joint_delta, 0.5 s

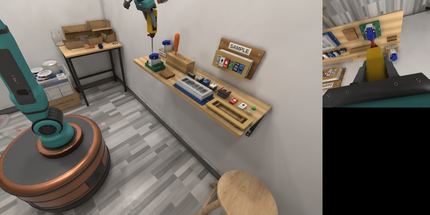R joints -2 -2 89 5 68 -14, 725 46 1104, 41 11 -91, -27 96 -1, 42. Base. Camera 421 -776 1290, 31 67 -67, 92 -39 4

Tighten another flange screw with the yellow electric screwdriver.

R495492508499503512490 B500500500
